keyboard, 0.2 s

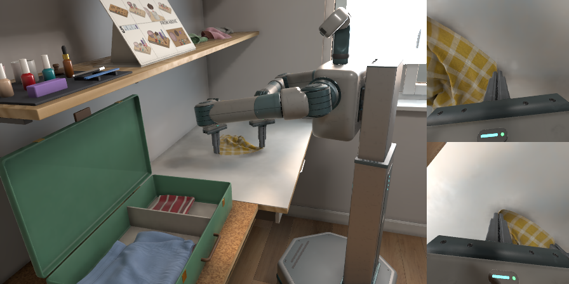R 216 698 1629, -1 100 -1, -94 -2 -35, 2. L -29 723 1642, 1 100 0, -79 1 -61, 2. Base. Camera 738, -2 38 93, 100 7 0

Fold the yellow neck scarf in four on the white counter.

R> d2 r7 s1 e5 j1 x1 L> d1 r11 s2 q1 l1 x2
